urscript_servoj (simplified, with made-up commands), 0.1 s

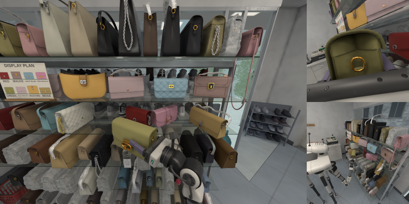R joints 49 30 -26 142 -95 66 -9, 636 58 1224, 56 81 17, 82 -57 0, 75. Torso joints 660. Base. Head 0 17. Camera 264 0 1497, 96 0 -30, 0 -100 0
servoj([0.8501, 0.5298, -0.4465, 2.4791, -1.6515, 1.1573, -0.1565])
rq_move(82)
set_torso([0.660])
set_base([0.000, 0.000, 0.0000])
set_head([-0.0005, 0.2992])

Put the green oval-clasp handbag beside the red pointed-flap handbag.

servoj([0.7448, 0.5393, -0.5232, 2.4981, -1.7928, 1.0969, -0.0958])
rq_move(103)
set_base([0.000, 0.000, 0.0002])
